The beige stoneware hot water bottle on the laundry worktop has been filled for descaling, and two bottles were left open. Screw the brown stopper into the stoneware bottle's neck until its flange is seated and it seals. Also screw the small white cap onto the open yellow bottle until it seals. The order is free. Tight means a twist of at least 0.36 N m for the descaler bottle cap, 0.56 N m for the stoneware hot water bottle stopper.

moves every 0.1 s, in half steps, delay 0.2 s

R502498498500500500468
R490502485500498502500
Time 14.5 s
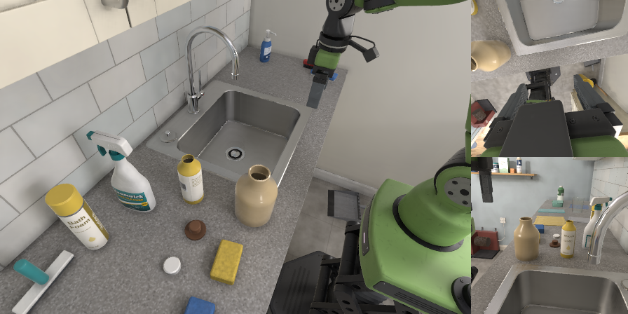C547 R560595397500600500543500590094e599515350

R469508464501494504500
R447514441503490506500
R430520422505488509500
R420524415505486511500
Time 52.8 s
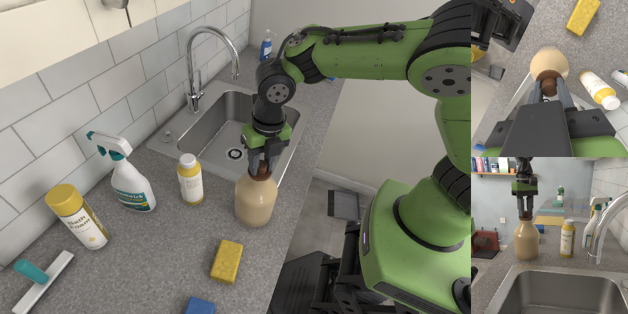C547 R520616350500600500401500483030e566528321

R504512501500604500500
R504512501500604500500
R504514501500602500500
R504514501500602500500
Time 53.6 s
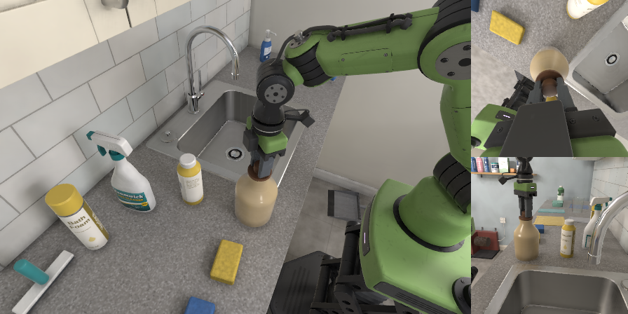C547 R520617350500600500478500598030e569525325

R504516501500602500500e496504503
R504518501500602500500
R504518501500602500500
R504518501500604500500
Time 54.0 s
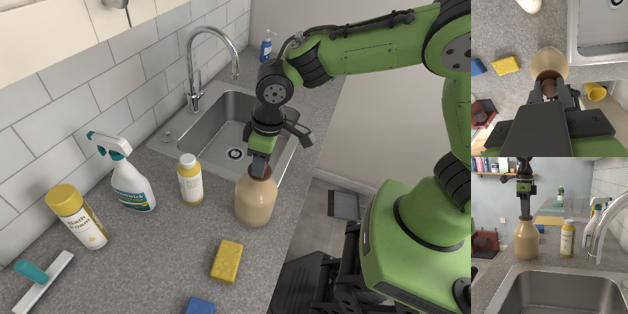C547 R520617350500600500552500585030e570525327

R504520501500604500500
R504520501500602500500
R504520501500602500500
R504520501500604500500
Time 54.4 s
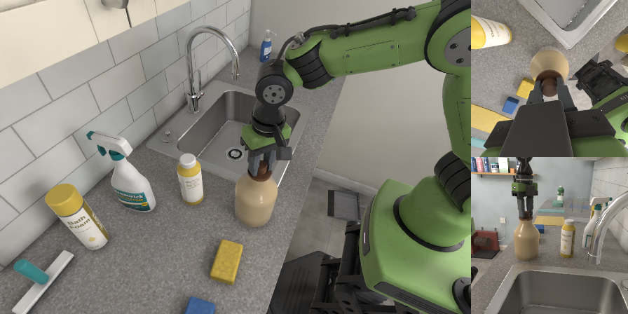C547 R520617350500600500597500525030e571524329

R504522501500602500500
R504522501500602500500
R504522501500602500500e493506505
R504524501500604500500e494506503
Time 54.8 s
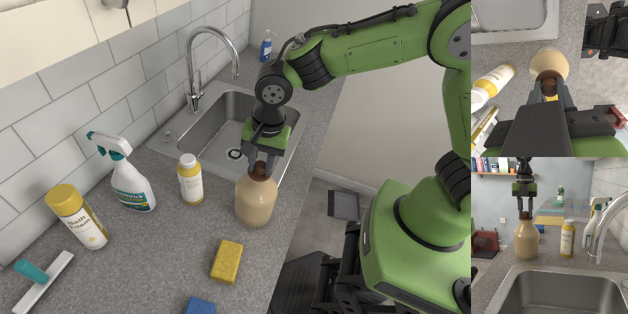C547 R520617350500600500588500452030e572524332

R504524501500604500500e495506507
R504524501500596500500e495506509
R504524501500560500500e493506507
R504524501500526500500e492506503
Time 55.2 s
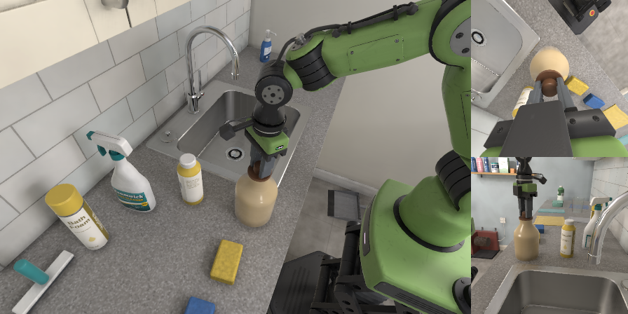C547 R520617350500600500531500405030e572524333

Re490506503
hold
hold
Re494508515
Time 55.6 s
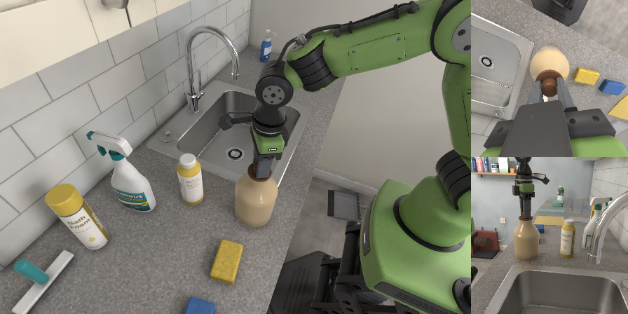C547 R520617350499600501515501401030e573523333

Re498506528
Re499508534
Re497508536
Re497510536
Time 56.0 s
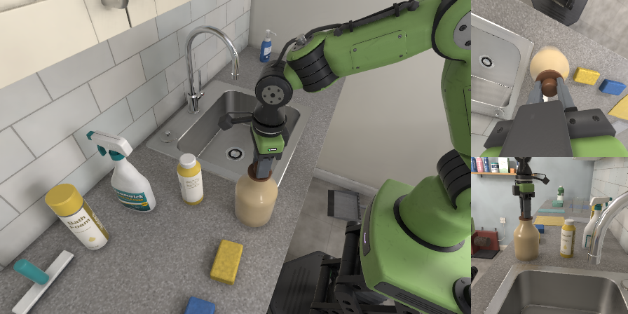C547 R521617350499600501515501401030e574523337

Re497512538
Re495516540
Re495518540
Re493520541
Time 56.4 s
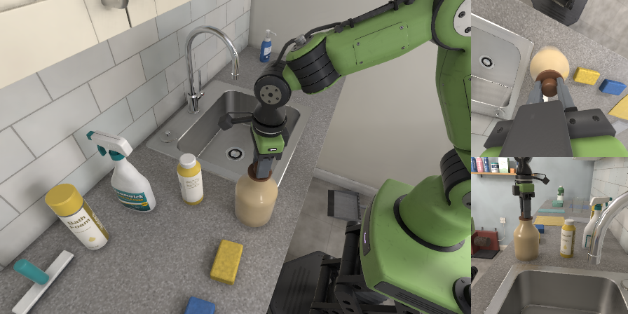C547 R521617350499600501514501401030e575524344

Re492522543
Re490524543
Re488528545
Re488534545
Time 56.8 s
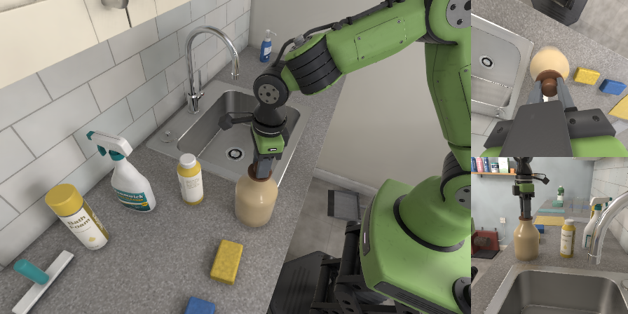C547 R521617350499600501514501401030e575527351

Re486536545
Re484540544
Re482542546
Re480548544
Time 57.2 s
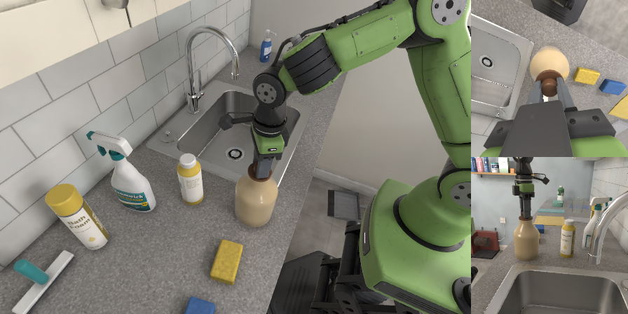C547 R521617350499600501514501401030e573532359

Re480550542
R502524500498512500500
R502526500498526500500
R502526500498536498500e495512507
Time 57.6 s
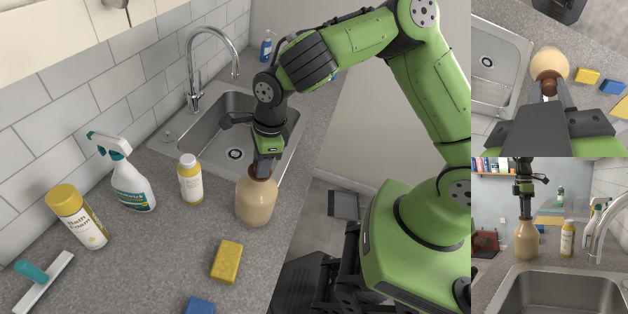C547 R521617350499600501514501401030e571538365

R502526502500538498500e495510505
R502526502500540498500e493514507
R502524502498540498500
R502522502498540498500
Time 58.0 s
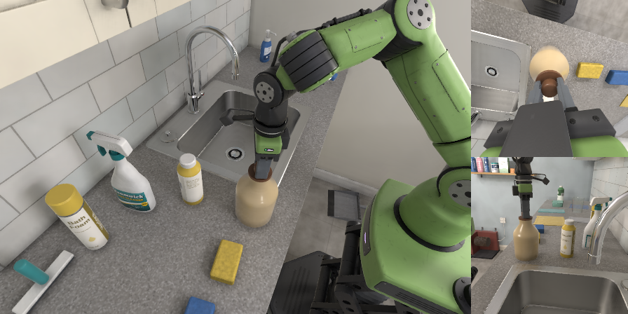C547 R521618350499600500492500400031e571538365

R500522502500540498500
R500522502500540500500
R501522504500540500500
R499522504500540500500e489526519
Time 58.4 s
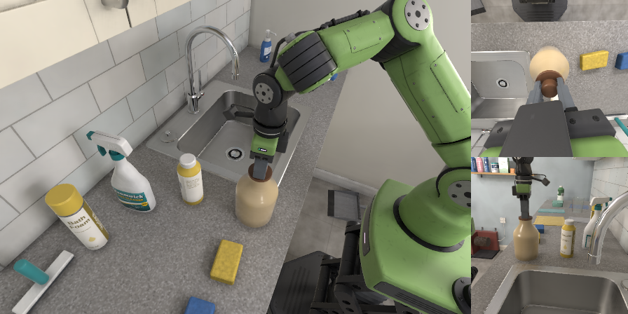C547 R521618350499600500467500406030e570539365

R497522504500540500500e480546530
R499522504498532500500e478550529
Re487536520
hold
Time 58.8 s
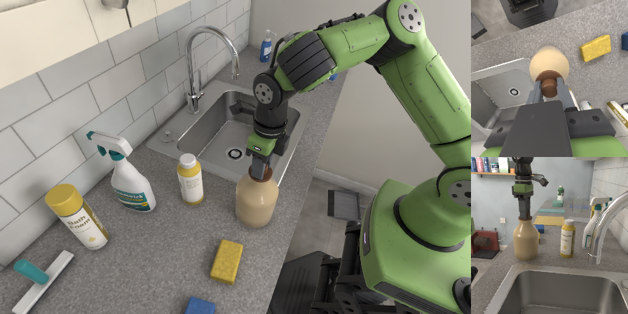C547 R521618350499600500445500417030e568544368

hold
R499520504
R499514504
R501506504e502498502
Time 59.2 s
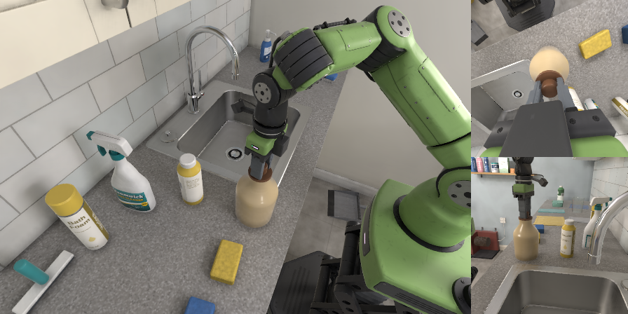C547 R521618350499600500443500418030e568545368

R501500504e504490499
R501496504500504500515e504488497
hold
R504496503
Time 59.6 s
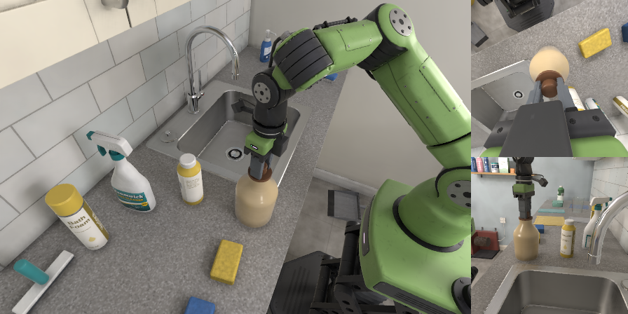C547 R520618350500600500441500419030e568543368

hold
hold
hold
hold
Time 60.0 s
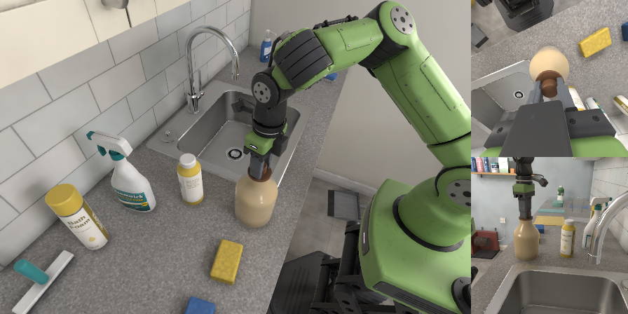C547 R520618350500600500440500420030e569543368

hold
hold
hold
R502486500500500500506
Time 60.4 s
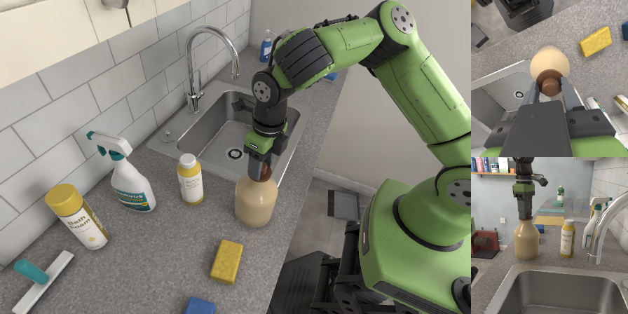C547 R521617350500600500440500420045e569543368

R504470501e508476483
R508446499e520454468
R512426498e530442456
R521422495e537440452
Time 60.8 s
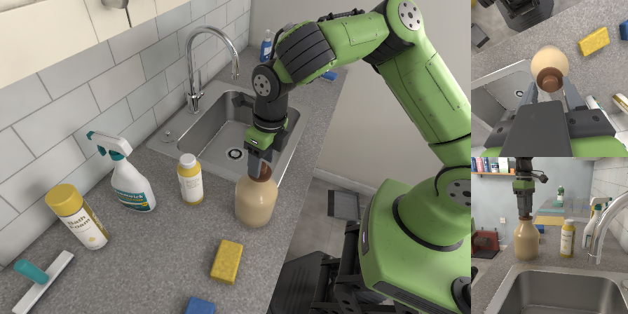C547 R521611350500600500440500420051e571537364

R527430492e542444457
R531446494e540456469
R529464496e532472484
R518482498
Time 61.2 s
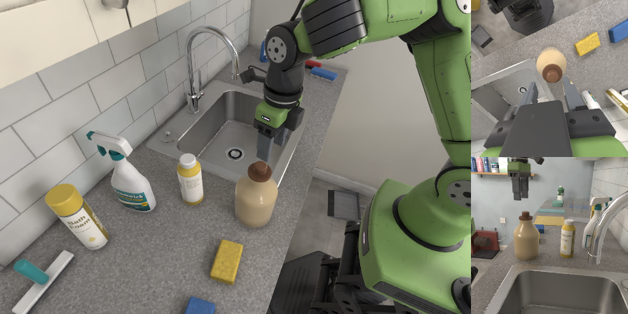C547 R526596348499600500440500420051e580525355

R508492499
hold
hold
hold
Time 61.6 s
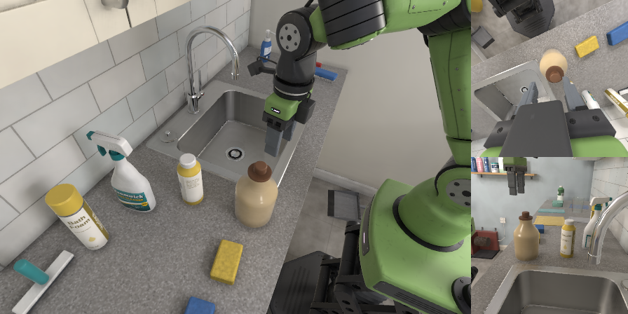C547 R528594348500600500440500420051e582524355

hold
hold
hold
hold
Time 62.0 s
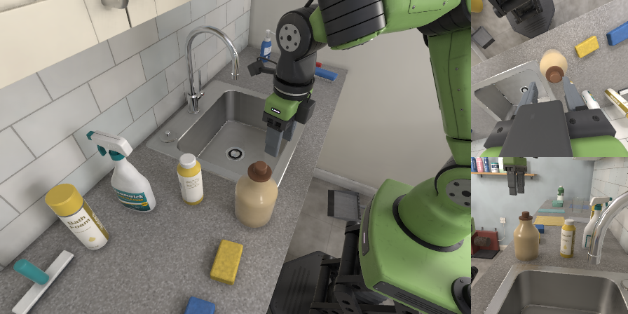C547 R528594348500600500440500420051e583524355

hold
hold
hold
